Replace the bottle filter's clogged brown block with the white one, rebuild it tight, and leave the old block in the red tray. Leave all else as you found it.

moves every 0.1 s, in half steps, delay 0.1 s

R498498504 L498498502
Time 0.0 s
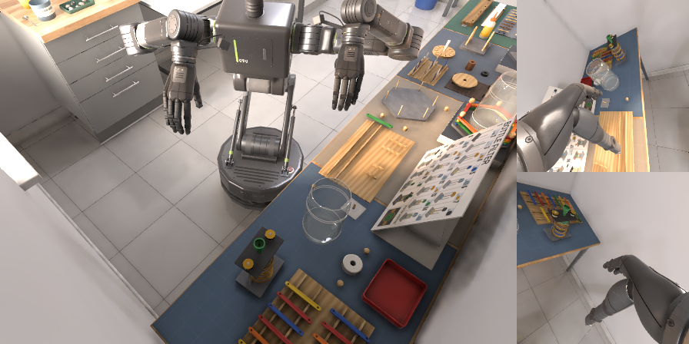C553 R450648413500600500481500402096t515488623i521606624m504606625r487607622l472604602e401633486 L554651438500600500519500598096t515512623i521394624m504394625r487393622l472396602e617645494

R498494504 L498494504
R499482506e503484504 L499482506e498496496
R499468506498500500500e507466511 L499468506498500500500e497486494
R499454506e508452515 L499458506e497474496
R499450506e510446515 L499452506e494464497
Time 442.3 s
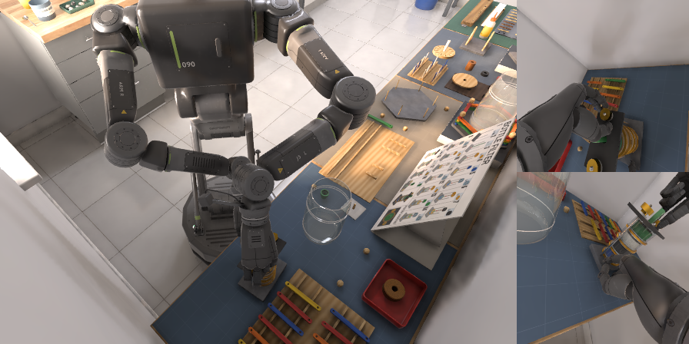C553 R492721357505598481523480405000t532578595i529610621m506540564r490537559l478537554e413644382 L491682319499600500473500596029t514475624i524431625m506431625r490459563l479461557e544624392

L498496501501386498500
L498498501501386498500r500500502
L497498503501406498500e400502479
L498500506502446501500r500501501
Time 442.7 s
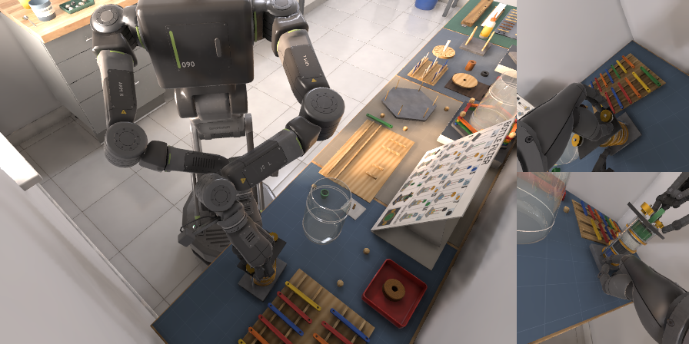C553 R492721357505598481523480405000t532578595i529610621m506540564r490537559l478537554e413644382 L491681318500600499414500550030t515476625i524431625m506431625r490459565l479461559e524626387

hold
hold
Ri498491502
hold
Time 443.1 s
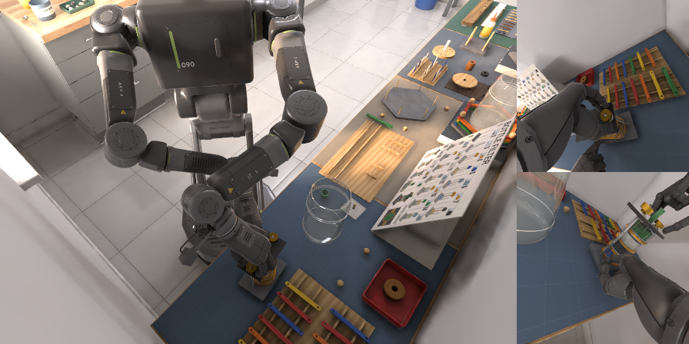C553 R492721357505598481523480405000t532578595i529610621m506540564r490537559l478537554e413644382 L491681319499600500407500537030t515476625i524431625m506431625r490460566l479461559e522626386

hold
Ri498490503 L498500499
Ri499491503
hold
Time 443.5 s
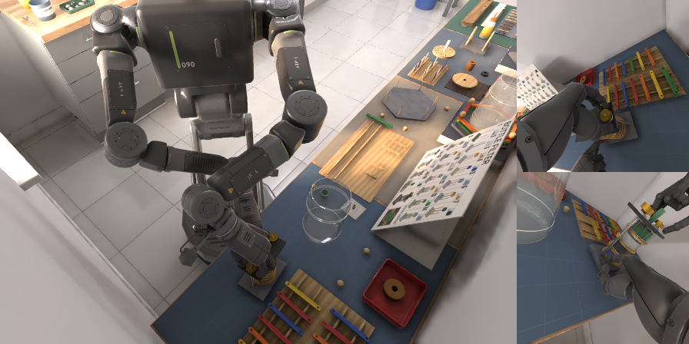C553 R492721357505598481523480405000t532578595i529610621m506540564r490537559l478537554e413644382 L491682319499600500407499538030t515476625i524431625m506431625r490460566l479461559e522626386

hold
Ri499490504 Lt500493500i500505500m500504501
hold
L499498502500502500500i500505500m500504500
L500498500500510500500t500498499i500501500m500501499
L500498500498544499500t501492498i499503499m500502499r500500499l500500499
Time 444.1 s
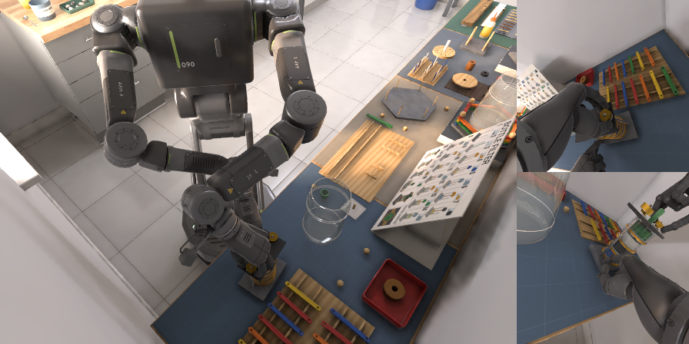C553 R492721357505598481523480405000t532578595i529610622m506540564r490537559l478537554e413644382 L491682319499600500408499539021t515471625i524435626m506435625r490460566l479461559e522626386

L502498501498582499500t501487496i499506498m500504498r500500497l501500497
L503498503500604500500t501489496
L501498502500610500500t500489496r500500497e598486529
Ri499491503 L501498502500612500500t500488496i499506498m500505498r500500497l501500498
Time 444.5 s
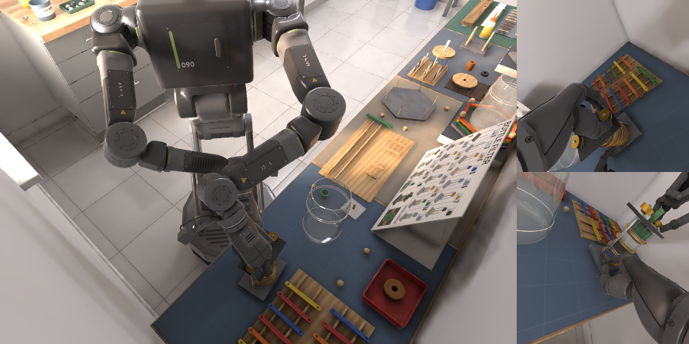C553 R492721357505598481523480405000t532578595i529609622m506540564r490537559l478537554e413644382 L491682319500600500442500581018t516469624i524436625m506435625r490460563l479461557e540625391

L499498502500612500500t500486496i499507498m500506498l500500498
L499498502500606500500t500485496i499508498r500500497l500500498e566488532
L498498501499598502500r500500497l500500498e548480523
L498498499499590502500m500507498l500499498
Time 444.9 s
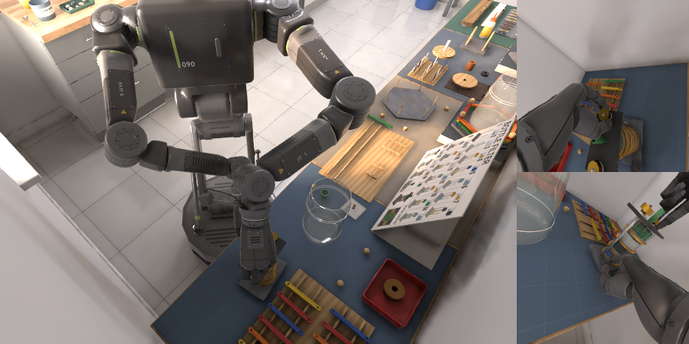C553 R492721357505598481523480405000t532578595i528609622m506540564r490537559l478537554e413644382 L491682319501600500512500599018t516468624i524435625m506435625r491460560l479461554e553622396

L498498499499584502500
L498496499499578502500r499499498l500499498
Ri500491502 L498498501500576500500
L498498501500576500500t500490497i499505498m500504498l500499499
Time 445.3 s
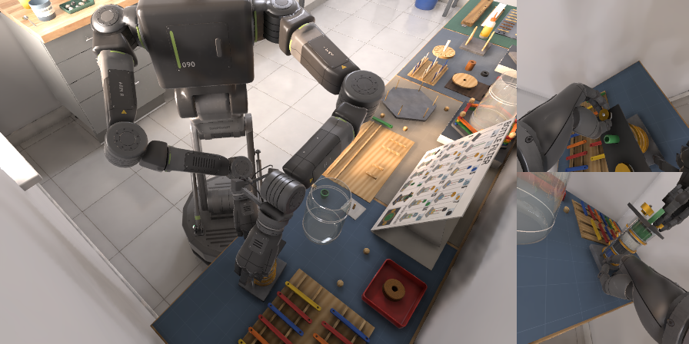C553 R492721357505598481523480405000t532578595i528609622m506540564r490537559l478537554e413644382 L492682319500600500568500573018t515469624i524436625m506436625r490460557l479460552e554623397

L498498501500576500500r500498499l500499499
L498496501500582500500
Ri500491503 L498498501498590499500i499505499
L496498501498580499500r500498499
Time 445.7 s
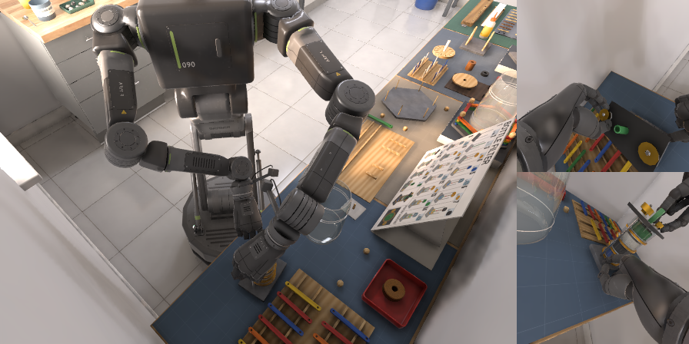C553 R492721357505598481523480405000t532578595i529609621m506540564r490537559l478537554e413644382 L492682319500600500594500534018t515469624i524436625m506435624r490458556l478459551e544627393

Ri499490503 L495496503500548500500i499506499
L497496503500518500500t501487496i499506498m500505498
Lt501485495i499507498m500506498
Lt501486496i499506498m500505498
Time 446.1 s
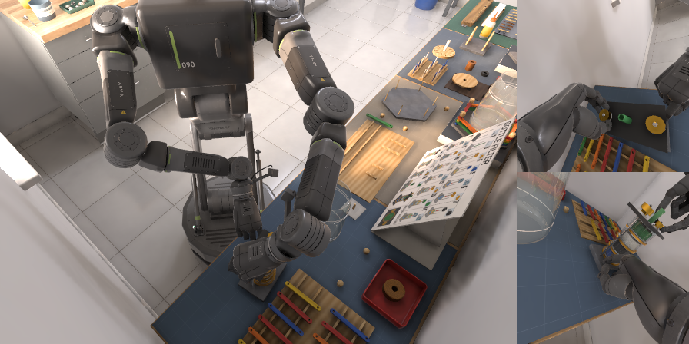C553 R492721357505598481523480405000t532578595i529609621m506540564r490537559l478537554e413644382 L491682319499600500600501505018t515470624i524437625m506436624r490457556l478459551e537627390

Lt501490497i499504499m500504499
Ri500490504
Lt500494498i499503499m500503499
Ri500491504 L498498501500498500500t500499500i500501500m500501500
L498498501500484500500t500501500i500499500m500499500
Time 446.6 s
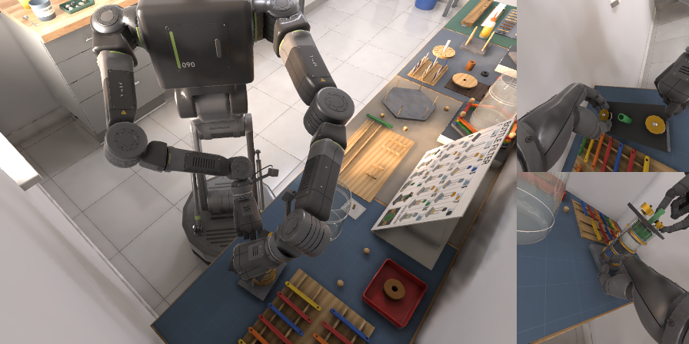C553 R492721357505598481523480405000t532578595i529609622m506540564r490537559l478537554e413644382 L491682319500600500600500505019t515470624i524436625m506435625r490456556l478459551e537627390

Ri500492503 L499498502501450498500t500501500i500498500m500498500
L499498502498422499500t500501500i500497500m500497500e586496536
L499498502498414501500t500502500i500497500m500497500
Ri499492502 L499498502499418502500m500499500
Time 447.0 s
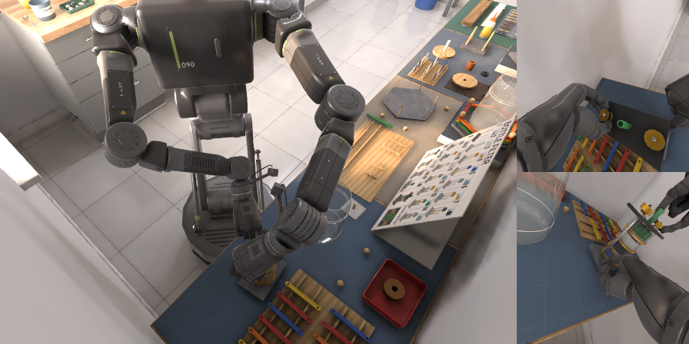C553 R492721357505598481523480405000t532578595i529610622m506540564r490537559l478537554e413644382 L491682319501600499591500541024t514472624i524434625m506433625r490456556l478459551e550626395

L498498501501422502500t501502500r500501502l500501501
L498498501500422500500t501502500i500499500m500499500r500502504l500501503e522482510
Ri500491502 L498498501500424500500i500499500r500501503
L498498501500420500500r500502506l501501505
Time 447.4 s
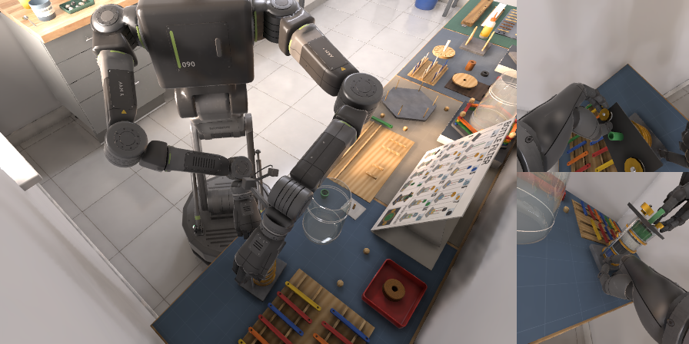C553 R492721357505598481523480405000t532578595i529610622m506540564r490537559l478537554e413643382 L491682319500600500558500582027t515474624i524432625m506432625r490458558l478460553e555622398

L498498501500412500500t500501500r500501504
L496498501500404500500r500500504
Ri499491503 L498496499500398500500r500500502l500500502
L498498499500394500500r500500502e434508468
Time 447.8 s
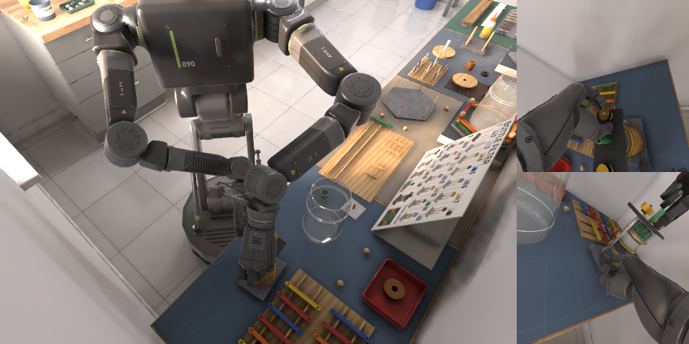C553 R492721357505598481523480405000t532578595i529610621m506540564r490537559l478537554e413644382 L491682319500600500501500600029t515475624i524431625m506431625r490459563l479460557e550624395

L498498499498388499500l500500502
L498498499501386498500r500500502
L498496501501386498500e391510468
L499498502502392499500r500501501l500500501
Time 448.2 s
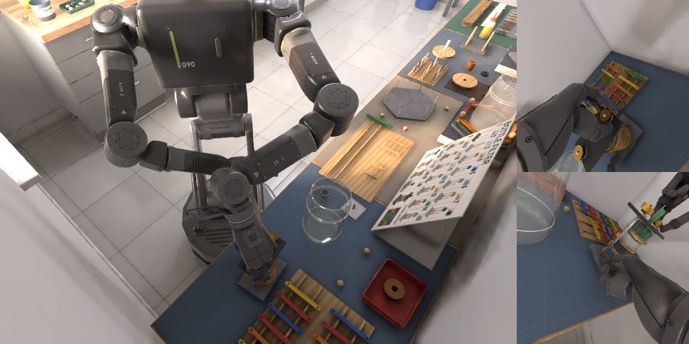C553 R492721357505598481523480405000t532578595i529610621m506540564r490537559l478537554e413644382 L491682318499600499425500566029t515475624i524431625m506431625r490459566l478460559e532626388

L499498504501426498500
hold
L501498504500492500500
Ri498491504
